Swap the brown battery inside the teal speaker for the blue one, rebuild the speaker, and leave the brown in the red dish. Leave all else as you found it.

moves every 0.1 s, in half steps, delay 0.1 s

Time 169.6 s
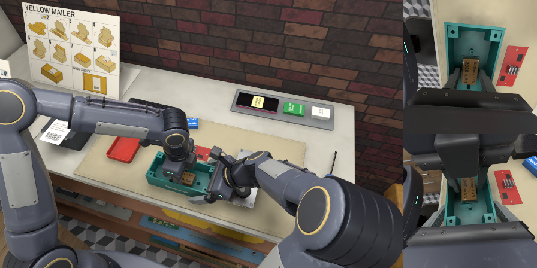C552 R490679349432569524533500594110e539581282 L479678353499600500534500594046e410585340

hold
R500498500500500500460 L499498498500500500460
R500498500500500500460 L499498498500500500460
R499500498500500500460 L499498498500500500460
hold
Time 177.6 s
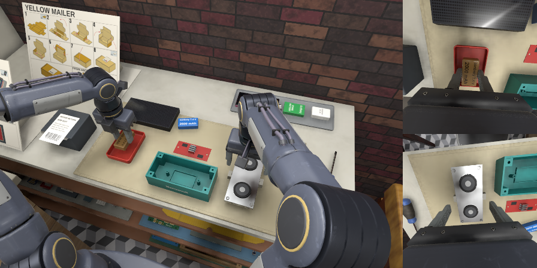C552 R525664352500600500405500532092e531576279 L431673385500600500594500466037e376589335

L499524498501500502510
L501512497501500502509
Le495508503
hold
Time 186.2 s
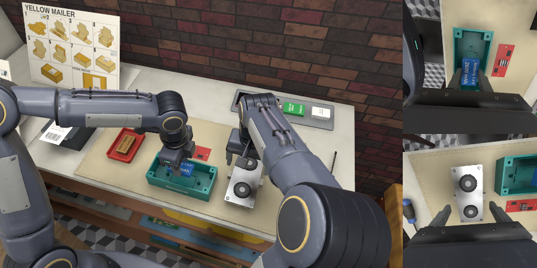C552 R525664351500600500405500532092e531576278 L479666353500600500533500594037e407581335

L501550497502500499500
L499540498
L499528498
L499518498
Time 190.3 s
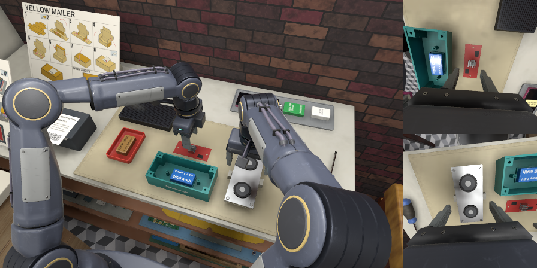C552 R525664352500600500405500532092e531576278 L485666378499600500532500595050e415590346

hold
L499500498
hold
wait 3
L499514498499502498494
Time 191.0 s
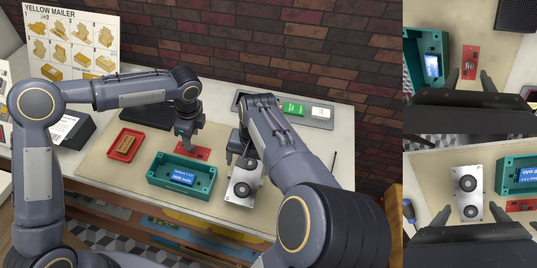C552 R525664351500600500405500532092e531576278 L485668379500600500532500595050e416591347

L499532498
L499540498
L501538497
L499536498500500500494
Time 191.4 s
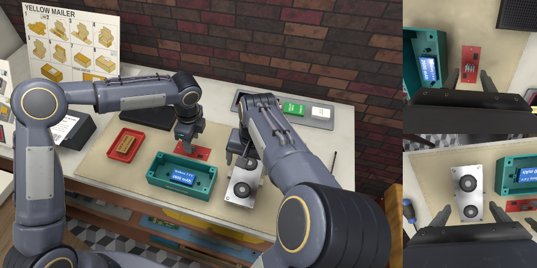C552 R525664351500600500405500532092e531576278 L485674379500600500533500594045e416593349

L499532498
L499518498502500499497
hold
L500498500500500500500
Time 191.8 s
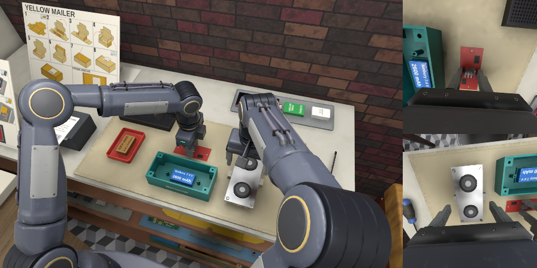C552 R525664351500600500405500532092e531576278 L485681379500600500533500594036e417595350

L500498500500500500494
hold
L499498498500500500494
hold
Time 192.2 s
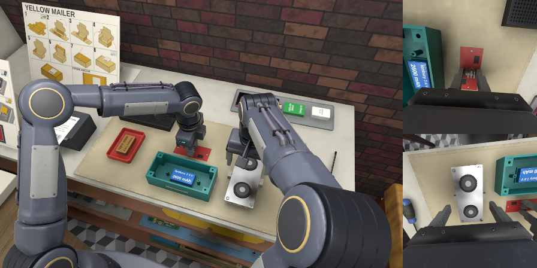C552 R525664351500600500405500532092e531576278 L485681379500600500533500594030e417595350

L499498498500500500494
hold
L499498498500500500494
hold
hold
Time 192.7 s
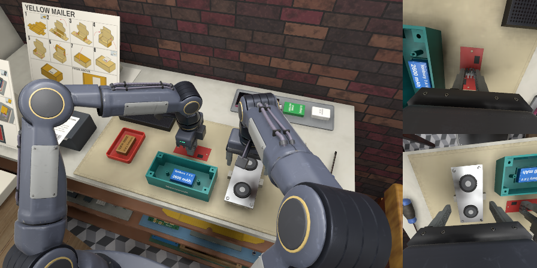C552 R525664351500600500405500532092e531576278 L485681379500600500533500594023e417595351

L499480498
L498458497
L498434489
L494426477
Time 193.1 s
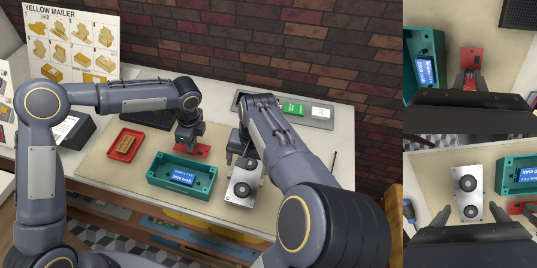C552 R525664351500600500405500532092e531576278 L485673379500600500533500594023e416592348

L486444449e476470473
L482472420
L478490411
L479496413
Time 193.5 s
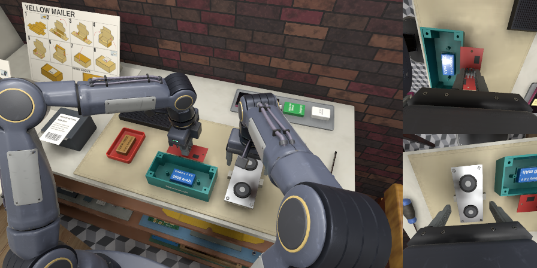C552 R525664351500600500405500532092e531576278 L482665366500600500533500594023e411586343

L483500429
L488500450
L493498473
hold
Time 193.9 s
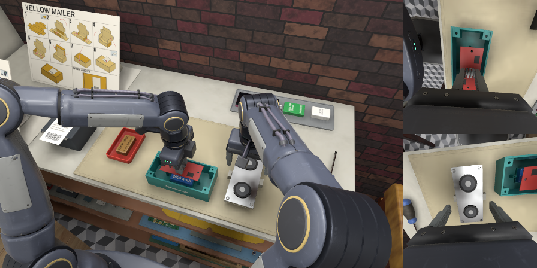C552 R525664351500600500405500532092e531576279 L479665353500600500533500594023e407581335

L499500498
hold
hold
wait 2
L499514498
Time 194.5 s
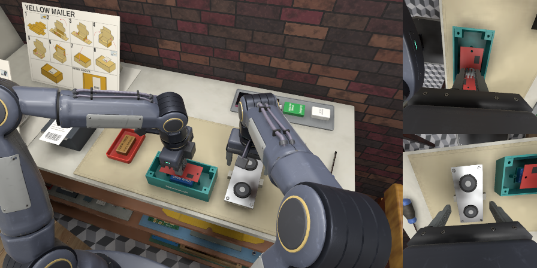C552 R525664351500600500405500532092e531576278 L479665353500600500533500594023e407581335

L499528498
L498530501
L498524501
L499518498
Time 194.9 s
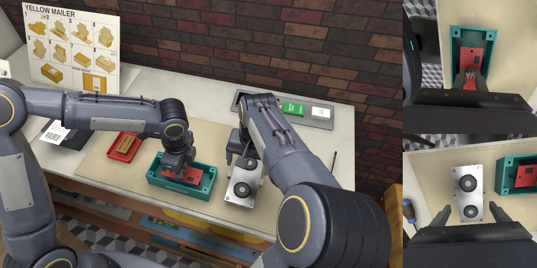C552 R525664351500600500405500532092e531576278 L479671353500600500533500594023e408582337

L499514498
L499514498
L499512498
L499506498
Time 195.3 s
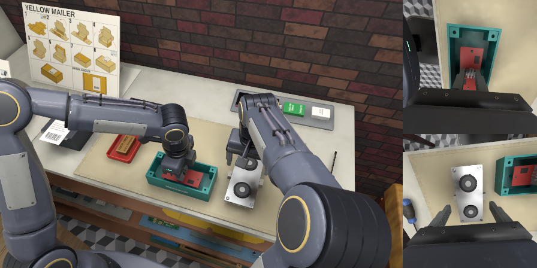C552 R525664351500600500405500532092e531576278 L479675353500600500533500594023e409583338

hold
hold
R499520498 L499500498500500500513
R499540498499500498500
R501546497
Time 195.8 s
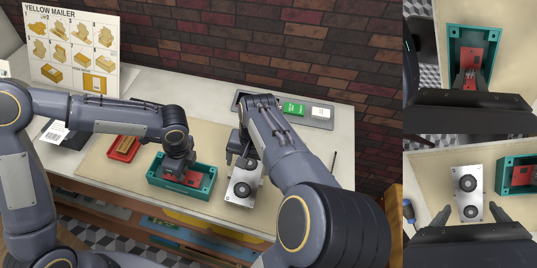C552 R525667351500600500405500532092e531577280 L479675353500600500533500594023e409583338

R499544496
R499540496
R499530498 L499500498
R499516498
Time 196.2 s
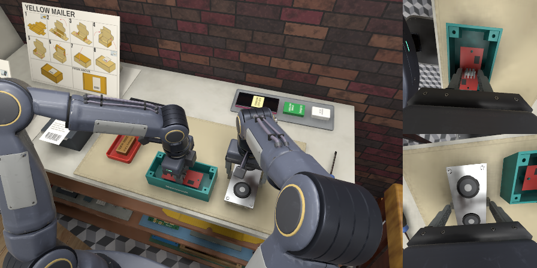C552 R525676351500600499405500532092e532579284 L479675353500600500533500594036e409583339

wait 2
R499498498500500500460
R499498498500500500460
R500498500500500500460
hold
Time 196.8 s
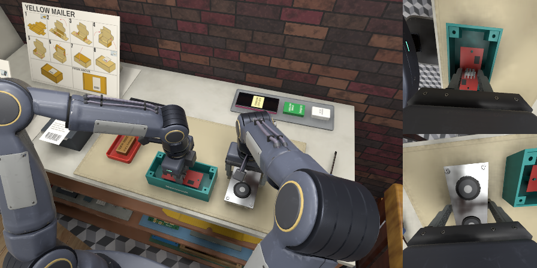C552 R525678351500600500405500532092e532579284 L479675353500600500533500594036e409583339

R499498498500500500460
R499498498500500500490
R499498498500500500490 L499496498
R499498498500500500490 L499478498
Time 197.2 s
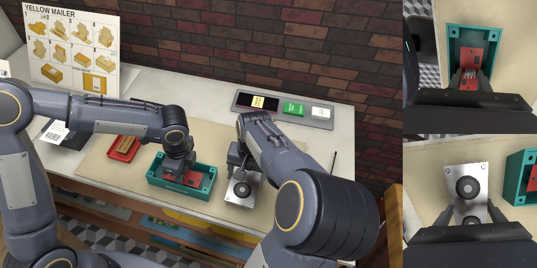C552 R525678351500600499405500532080e532579284 L479675353500600500533500594036e409583339

L499458498
L499450498501494497500
L496454501499486496540
L491472501497478495540
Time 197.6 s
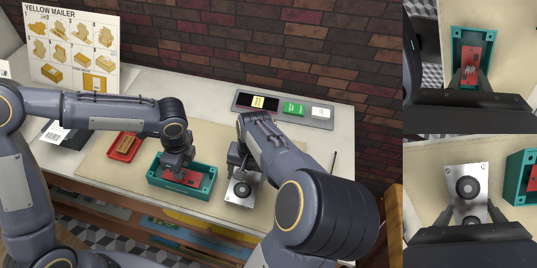C552 R525678351500600499405500532080e532579284 L479666353501600500530500595036e406580334

L491488501494470492540
L489496502495464489540
L489498502496464491540
L488500501493464490540
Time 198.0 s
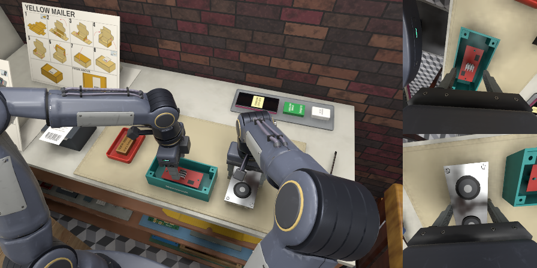C552 R525678351500600499405500532080e532579284 L477664354508600497507502600077e401578331

L489498502492466491500
L489498502492466491500
L489500502492466491500
L487500502490466492500
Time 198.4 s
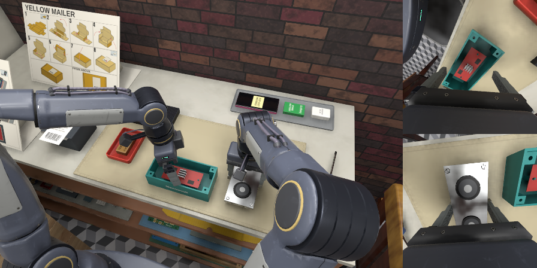C552 R525678351500600499405500533080e532579284 L475664354515599495484507598110e398578329

R499496498 L489498502490466492500
R499478498 L489498502490466492500
R497458499 L488498501488466494500
R490442500500492500500 L489496502488468494500
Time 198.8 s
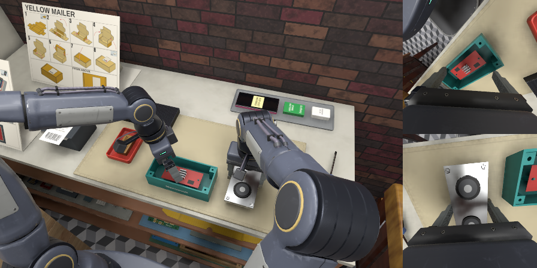C552 R525675351500600499405500532080e532578282 L472664355523597492457518588110e394576325

R484436501500484500500 L489498502488468494500
R476450504500474500500 L488498501487466492500
R466474504500468500500e503502501 L488498501485466493500
R465490505500464500500 L489498502484468494500
